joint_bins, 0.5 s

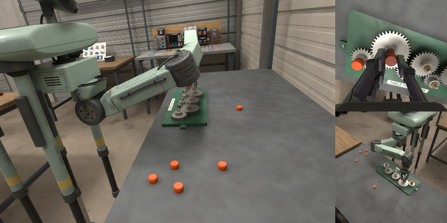R joints 4 108 -76 94 -71 102 -104, 581 361 83, 0 0 -100, 30 -95 0, 23. Torso joints 567. Base. Camera 639 -640 387, -19 89 -41, 98 16 -11

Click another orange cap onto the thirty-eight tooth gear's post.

128 127 127 129 127 127 129 31 128 128 128 128
